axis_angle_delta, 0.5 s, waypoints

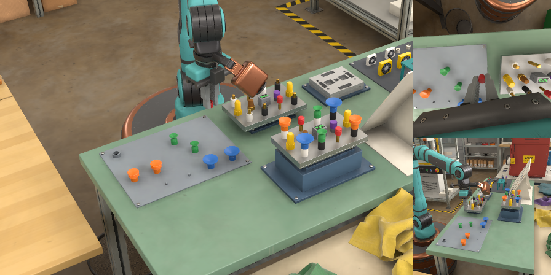R 624 -4 87, 0 0 -100, -53 85 0, 14. Camera 2078 -114 1068, -80 5 -60, 11 99 -6

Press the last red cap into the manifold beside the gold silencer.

position: -6.0 10.1 1.4; rotation: 0.02 0.01 -1.00 14.3; gripper: 0.7
